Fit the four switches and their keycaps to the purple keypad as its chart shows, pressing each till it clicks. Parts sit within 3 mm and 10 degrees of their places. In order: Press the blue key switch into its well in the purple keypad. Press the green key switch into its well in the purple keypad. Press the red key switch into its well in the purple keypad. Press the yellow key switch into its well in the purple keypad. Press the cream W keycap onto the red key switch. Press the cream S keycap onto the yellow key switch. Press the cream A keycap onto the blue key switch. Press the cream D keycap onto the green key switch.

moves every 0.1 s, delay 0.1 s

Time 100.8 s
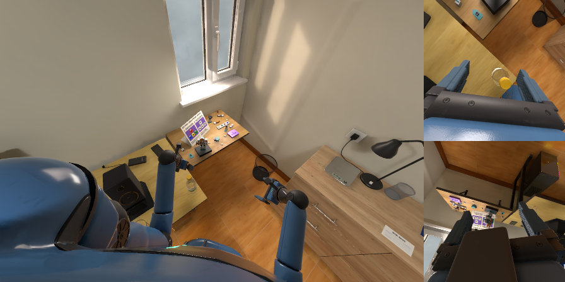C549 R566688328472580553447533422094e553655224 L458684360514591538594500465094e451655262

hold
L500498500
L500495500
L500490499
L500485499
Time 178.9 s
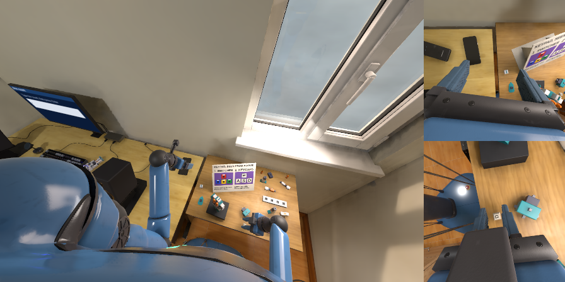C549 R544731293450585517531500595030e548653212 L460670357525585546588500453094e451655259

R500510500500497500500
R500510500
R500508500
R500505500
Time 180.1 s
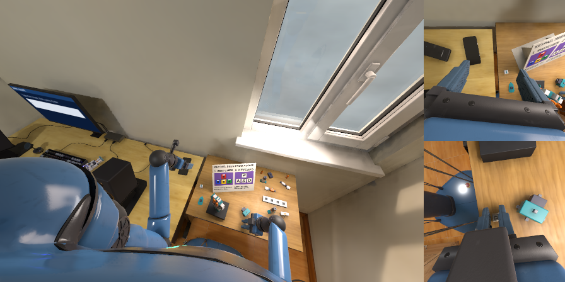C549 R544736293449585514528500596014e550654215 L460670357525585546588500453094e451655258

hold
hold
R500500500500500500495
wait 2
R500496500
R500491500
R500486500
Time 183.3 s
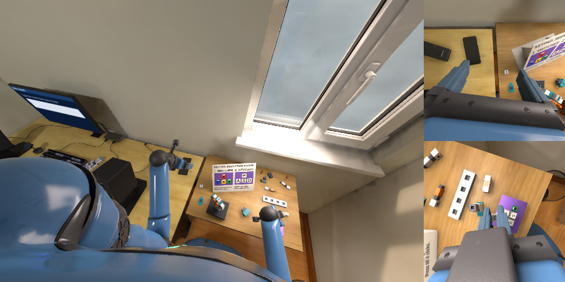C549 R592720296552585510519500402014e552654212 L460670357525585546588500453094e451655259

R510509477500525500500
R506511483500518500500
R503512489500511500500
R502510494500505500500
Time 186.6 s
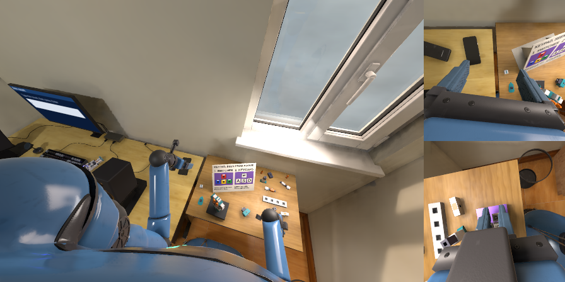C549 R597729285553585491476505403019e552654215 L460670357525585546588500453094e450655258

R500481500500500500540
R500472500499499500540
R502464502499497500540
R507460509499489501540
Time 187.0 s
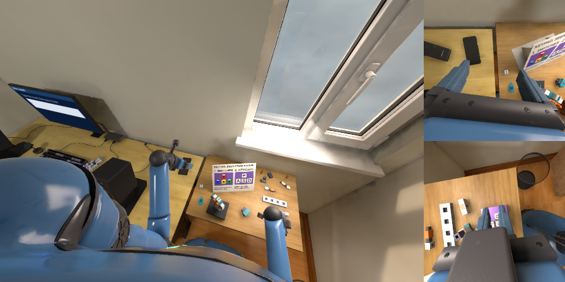C549 R597718285553585492478504403019e551654213 L460670357525585546588500453094e451655259

R512461514498482502539
R515475516498478502500
R514492517498478502500
R511500514498483501500
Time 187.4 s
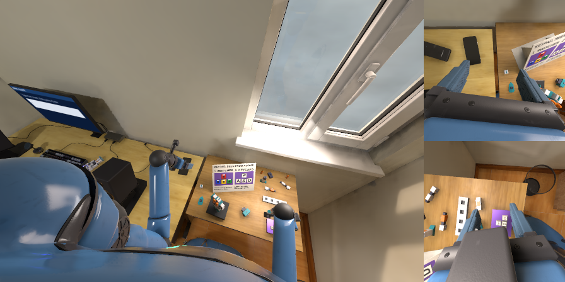C549 R602705291550586504505502400060e550654212 L460670357525585546588500453094e451655259

R508500510499487500500
R505500507499491500500
R503500504499495501500
hold
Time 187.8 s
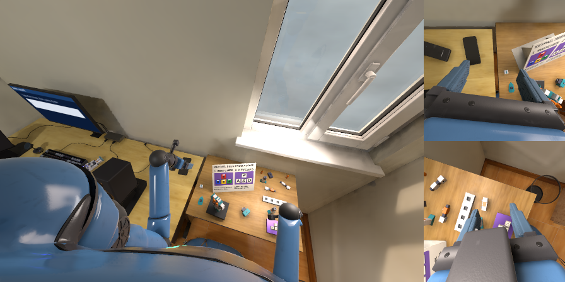C549 R605705295548587511523500403060e549654214 L460670357525585546588500453094e450655258

hold
hold
hold
hold
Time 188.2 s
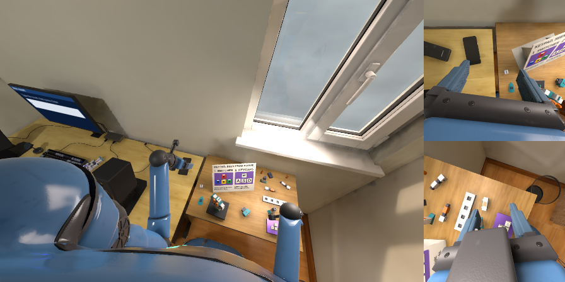C549 R605705296547587512524500403060e549654214 L460670357525585546588500453094e451655259

hold
hold
hold
hold
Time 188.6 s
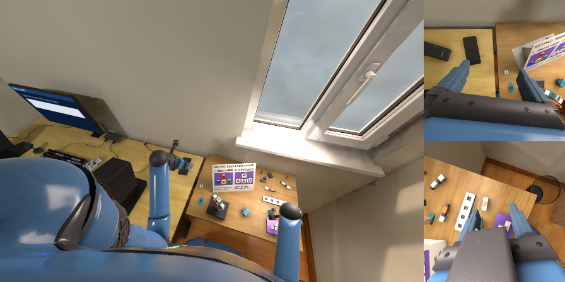C549 R605705296547587512524500403060e549654214 L460670357525585546588500453094e451655259

done
